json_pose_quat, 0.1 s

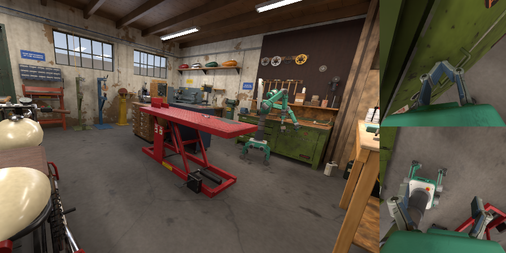R 332 -139 272, 4 0 -100, 3 -100 0, 116. L 627 310 97, 22 67 -71, 53 -69 -50, 0. Base. Camera 155 -3326 709, -44 87 -22, 88 47 8
{"right": {"position": [0.332, -0.139, 0.272], "rotation": [0.001, -1.000, -0.013, -0.018], "gripper": 0.116}, "left": {"position": [0.627, 0.310, 0.097], "rotation": [0.326, -0.897, -0.222, -0.201], "gripper": 0.000}, "base": [0.000, 0.000, 0.000]}

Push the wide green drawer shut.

{"right": {"position": [0.332, -0.139, 0.271]}, "left": {"position": [0.622, 0.296, 0.101], "rotation": [0.316, -0.898, -0.227, -0.207]}}
